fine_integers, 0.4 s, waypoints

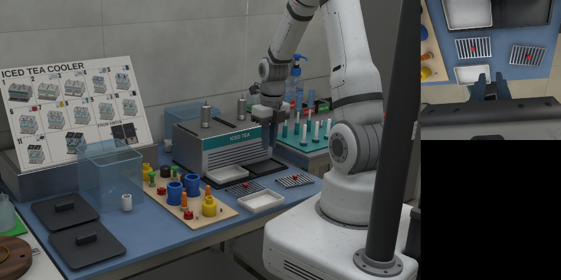R 433 -176 156, 0 0 -100, -17 -98 0, 18. Camera -405 960 691, 64 -68 -35, -72 -69 2
43310,-17569,15566,-31279,2737,-19,1814

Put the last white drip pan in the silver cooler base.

36518,-15624,17908,-31335,2669,36,1814
